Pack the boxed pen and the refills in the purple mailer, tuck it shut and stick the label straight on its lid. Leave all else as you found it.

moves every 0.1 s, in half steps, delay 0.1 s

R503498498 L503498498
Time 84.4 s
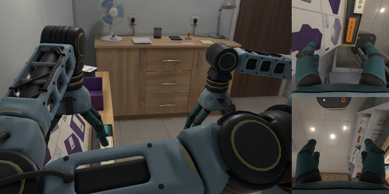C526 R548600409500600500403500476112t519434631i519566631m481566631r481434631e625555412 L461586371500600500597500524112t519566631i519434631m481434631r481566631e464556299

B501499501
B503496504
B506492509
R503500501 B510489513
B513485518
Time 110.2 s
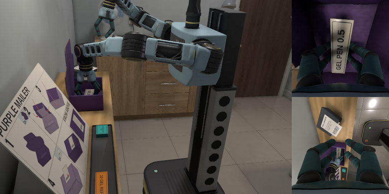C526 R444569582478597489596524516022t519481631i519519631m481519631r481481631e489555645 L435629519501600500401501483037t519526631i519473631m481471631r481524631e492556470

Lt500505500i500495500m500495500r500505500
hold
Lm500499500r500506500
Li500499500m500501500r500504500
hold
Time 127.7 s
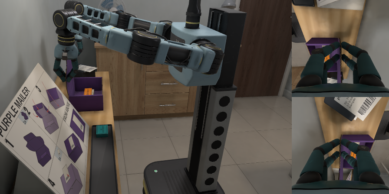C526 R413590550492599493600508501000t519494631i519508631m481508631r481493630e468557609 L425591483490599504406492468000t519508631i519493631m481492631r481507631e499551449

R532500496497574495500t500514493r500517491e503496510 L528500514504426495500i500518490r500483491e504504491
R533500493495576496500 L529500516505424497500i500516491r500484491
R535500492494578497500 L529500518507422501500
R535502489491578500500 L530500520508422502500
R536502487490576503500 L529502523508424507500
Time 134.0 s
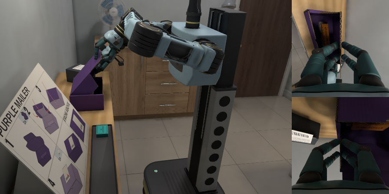C526 R438604545429570487520503402006t519489631i519512631m481511631r481490631e475563628 L449581520434574488427433487000t519509631i519493632m481493632r481510631e500545452

Rt500490500i500507500m500508500r500490500 Lt500486493i500517490m500519489r500479489
Rt500495500m500504500r500495500
Lr500481490
Rt500501500
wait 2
R509490504504496503500
R530468513513486502500
R543450524525474504500
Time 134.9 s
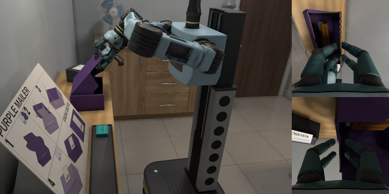C526 R439602546429569487523505403022t519481631i519519631m481519631r481481631e475562629 L449581520434574489427433487000t519507630i519494630m481494631r481508631e500545452

R540450530536460503500
R527460533546450504500
R515468535549444502500
R506472536551442501500
R492474534550440499500
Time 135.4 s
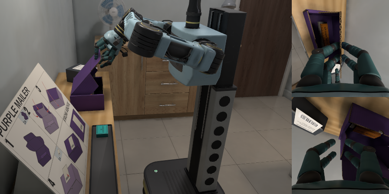C526 R444595551432571485548528417022t519481631i519519631m481519631r481481631e481558637 L449581520434574489427433487000t519507630i519494630m481494631r481508631e500545452

R480474534549440498500
R472476532550438495500
R468480529545438491500
R467492523538438486500
R467506514524440477500
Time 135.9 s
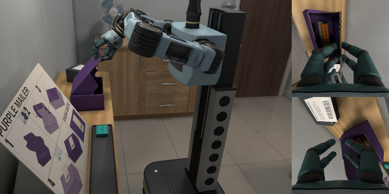C526 R439591558443580482579547460022t519481631i519519631m481519631r481481631e486556642 L449581520434574489427433487000t519507630i519494630m481494631r481508631e500545452

R466524505510442465500
R464540497500444454500
R463550491494444448500e476514477
R463556487491446448500
R462560485489446447500
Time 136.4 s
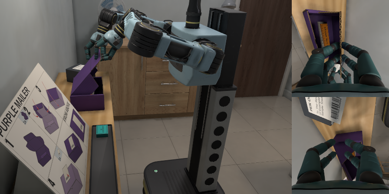C526 R432599558479593469598521496022t519481631i519519631m481519631r481481631e483559639 L449581520434574489427433487000t519507630i519494630m481494631r481508631e500545452

R467554486490452453500
R478536489491466468500
hold
hold
hold
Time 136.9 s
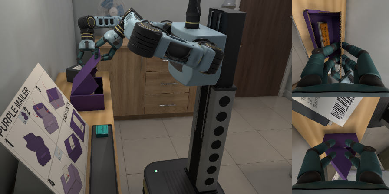C526 R428606556507592462599500517022t519481631i519519631m481519631r481481631e477562632 L449581520434574489427433487000t519507630i519494630m481494631r481508631e500545452

hold
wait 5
Rt500498501i500503501m500503501r500498501
Rt500482503i500519503m500519503r500482503
Rt500455500i500543500m500543500r500458500
Rt500441491i500561490m500561490r500439490
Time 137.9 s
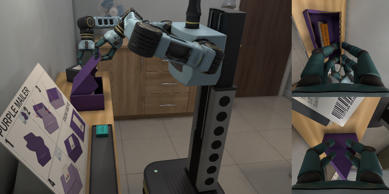C526 R428606556506592462599500517039t519472633i519527633m481527633r481473633e477562632 L449581520434574489427433487000t519507630i519494630m481494631r481508631e500545452

Rt500445481i500557482m500557482r500442482
Rt500465480i500541480m500541479r500459481
Rt500482486i500522485r500478485
hold
hold
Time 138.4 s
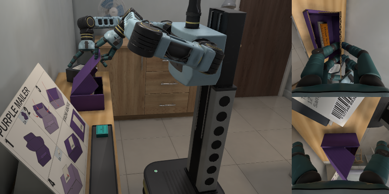C526 R428606556506592462599500517112t519408614i519592615m481591615r481408615e477562632 L449581520434574489427433487000t519507630i519494630m481494631r481508631e500545452

R503528485502498499500t500512508i500491506m500489507r500509506 Lt500489495i500517490
R504556470502496499500t500513509i500487508m500487509r500513509
R507576459t500513508m500487508r500513508
R507574459t500511507i500489507m500489507r500512508 L503498496
R506556469t500509506i500489507m500492505r500510506
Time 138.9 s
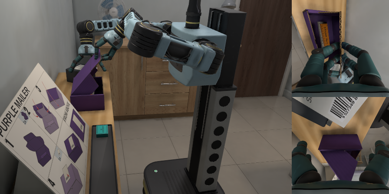C526 R429614552508593463598499519112t519420622i519582621m481580623r481419622e475566629 L449581520434574489427433487000t519507630i519494630m481494631r481508631e500545452

R505538481t500506504m500494504e491510489
Rt500502500i500496502m500497501r500503501e496502493 L503500498
R504512495t500504501i500495502m500490505r500509504
Rt500507503i500490504m500483508r500517508
Rt500513505i500481506m500473510r500526510
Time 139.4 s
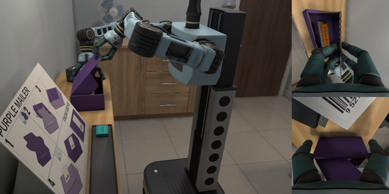C526 R429620549507593463598500519112t519430628i519571628m481579623r481422624e474566628 L449581520434574489427433487000t519507630i519494630m481494631r481508631e500545451

Rt500519506i500470507m500462512r500538512
Rt500494498i500506498m500493504r500506504
Rm500493504r500506504
Rm500492505r500508504
Rt500495498m500489506r500510505
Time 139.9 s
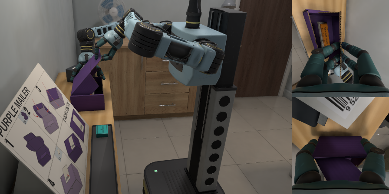C526 R429620548507592463598500519112t519429628i519568629m481579624r481421624e474567628 L449581520434574489427433487000t519507630i519494630m481494631r481508631e500545451

Rm500488506r500512506 L504502500499500503500t500490496i500515492m500516492r500482491
Ri500502499m500486507r500513506 L518516504496498521500t500492497i500513493m500513493r500485492
Rm500485508r500514507 L533534509491496542500t500493498i500511495m500511495r500486494
Rm500483508r500515508 L545552511490496556500t500494498i500510495m500510495r500488494e489496534
Rm500482508r500516508 L549562514490496560500i500509496m500509496r500489495e485486552
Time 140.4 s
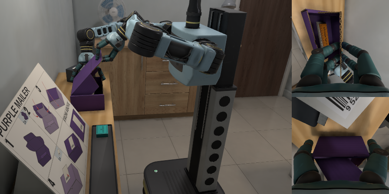C526 R429619548507593463598500519112t519428628i519572628m481578625r481422625e474566628 L452585521423562485439421489000t519508631i519494630m481494631r481508631e499545453

Rm500481508r500518508 L546568513489500559500t500494498i500508496e486474574
Rm500480508r500520508 L541572512490500556500t499495498m500508496r500490496e486468597
Rm500479508r500521509 L533568509490500552500i500507497e486470611
Rm500478509r500522509 L524560505491500549500r500491496e489484620
Rm500477509r500523509 L511544503491500546500t500495498e495490618
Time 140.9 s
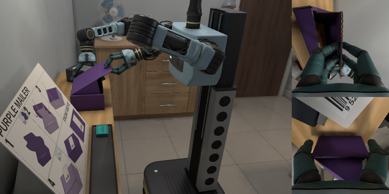C526 R429619548507592463598500519112t519428628i519572628m481577625r481422625e474567627 L460597523406528481473404495000t518508631i519494630m481494631r481508631e496540471

Rm500476509r500525509 L498528501491500542500i500506497m500507497e500492603
Rm500475509r500526510 L483508498493500536500e505492575
R502508499m500474509r500527510 L470494496493500529500
Rm500474509r500529510 L460486495496500521500
Rm500474509r500531511 L455488493498500513500
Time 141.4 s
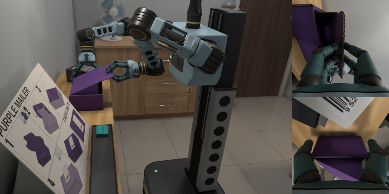C526 R429619549507592463598499518112t519428628i519572628m481575626r481420624e474567627 L458598522402504481496400500000t519509631i519494630m481494630r481509631e497538485

Rm500474509r500533511 L457496492
R505506497501496502500m500473509r500535512 L463506491500500500500t500495498i500503499m500504499r500492497
Rm500473509r500537512 L468512493t500498499i500501500m500501500r500497499
Rm500473509r500539512 L471518493501500497500t500501500i500498500m500499500r500501500
R506508499m500472509r500541512 L476518493501500497500t500503500i500496501m500496500r500503500
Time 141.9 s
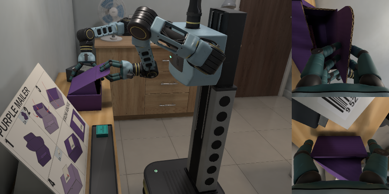C526 R429619549507592462599499517112t519428628i519572628m481574626r481420623e474567627 L452599522402502481498400500000t519511632i519495629m481494630r481510631e497539484

Rr500542512 L484514495t500504499i500494500m500494500r500504499
Rm500470510r500543512 L494508497t500514499i500484501m500483500r500514499
Rr500545512 Lt500514499m500485501r500515499
Rm500469510r500546512 Lt500513499i500488501r500514499
Rm500468510r500547512 L501500497t500503500i500494501r500510499
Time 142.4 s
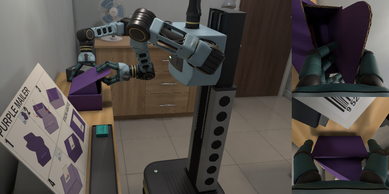C526 R429619548507592462598500518112t519428628i519572628m481576626r481422624e474567628 L449601521402503481497400500028t519525631i519481630m481480631r481524631e496540484

Rm500467510r500548511 Lt500498500
Rm500466510r500549511 Lt500497500i500503500m500504499r500497500
Rm500465510r500551511 L502500499501500497500t500497499i500506498m500507498r500492499
Rm500464510 L504506500505500484500t500499500i500503499m500504499r500493500
Rm500463510 L507514501508500466500t500502500i500496500m500496500r500499500
